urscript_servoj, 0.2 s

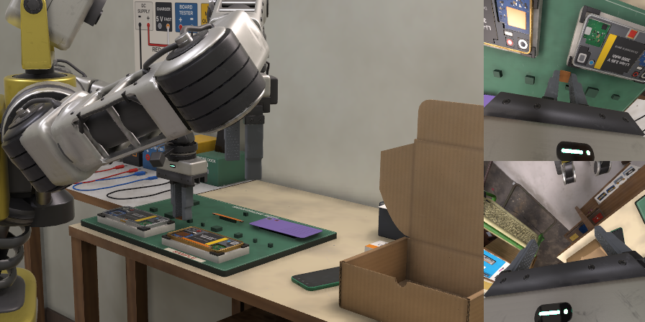R joints 124 55 -89 125 -57 101 -106, 300 -190 288, 0 0 -100, 0 100 0, 110. L joints 107 93 -122 118 82 -78 58, 315 414 44, 0 0 -100, -53 84 0, 19. Torso joints 372. Base. Camera 50 -1222 521, 23 95 -21, 97 -23 0
servoj([2.1598, 0.9596, -1.5593, 2.1861, -1.0013, 1.7669, -1.8545]) # right
rq_move(0) # right
servoj([1.8755, 1.6244, -2.1241, 2.0617, 1.4370, -1.3586, 1.0203]) # left
rq_move(210) # left
set_torso([0.372])
set_base([0.000, 0.000, 0.0000])

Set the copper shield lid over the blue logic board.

servoj([2.1609, 0.9593, -1.5588, 2.1873, -1.0004, 1.7668, -1.8531]) # right
servoj([1.8942, 1.7219, -2.0589, 2.1043, 1.4428, -1.4487, 1.1608]) # left
rq_move(219) # left
set_base([0.000, 0.000, 0.0003])
